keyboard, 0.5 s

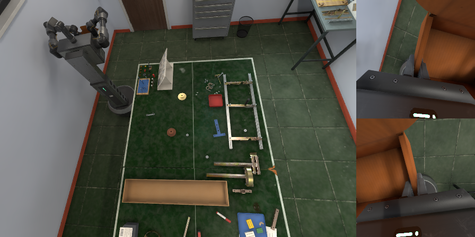R -1190 1421 1735, -3 98 21, 99 0 14, 9. L -1398 1421 1704, -3 98 20, 99 0 14, 9. Base. Camera 1584, -10 93 37, 99 10 0

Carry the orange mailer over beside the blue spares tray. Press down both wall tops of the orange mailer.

R> x4 L> x9 B 20 0 -2.1
